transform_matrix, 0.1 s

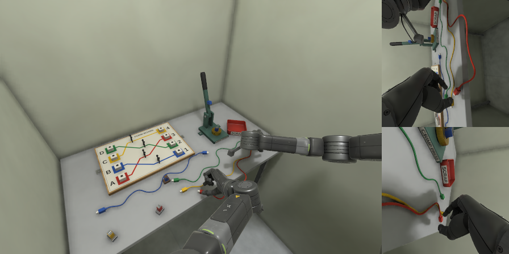R 463 -319 46, -42 -54 -73, 79 -61 0, 12, tips 15 27 125, 15 65 126, 7 44 75, -10 40 66, -22 39 60. L 488 43 47, 54 42 -73, -62 79 0, 12, tips 15 -28 124, 15 -66 125, 6 -44 75, -10 -40 66, -22 -39 60. Base. Camera 241 359 674, 57 -53 -63, -68 -74 1
right matrix: 0.451 0.790 -0.415 0.463 0.577 -0.613 -0.540 -0.319 -0.681 0.004 -0.732 0.046; gripper: 0.012; thumb: 0.015 0.027 0.125; index: 0.015 0.065 0.126; middle: 0.007 0.044 0.075; ring: -0.010 0.040 0.066; little: -0.022 0.039 0.060
left matrix: -0.574 -0.618 0.538 0.488 -0.451 0.786 0.422 0.043 -0.684 -0.001 -0.730 0.047; gripper: 0.012; thumb: 0.015 -0.028 0.124; index: 0.015 -0.066 0.125; middle: 0.006 -0.044 0.075; ring: -0.010 -0.040 0.066; little: -0.022 -0.039 0.060
base: 0.000 0.000 0.000

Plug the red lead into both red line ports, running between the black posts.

right matrix: 0.450 0.790 -0.416 0.463 0.577 -0.613 -0.540 -0.319 -0.682 0.003 -0.731 0.046; index: 0.015 0.066 0.126; ring: -0.010 0.040 0.067; little: -0.021 0.039 0.060
left matrix: -0.574 -0.618 0.537 0.488 -0.452 0.786 0.422 0.043 -0.683 0.000 -0.730 0.039; thumb: 0.015 -0.027 0.125; index: 0.015 -0.065 0.126; little: -0.021 -0.039 0.060
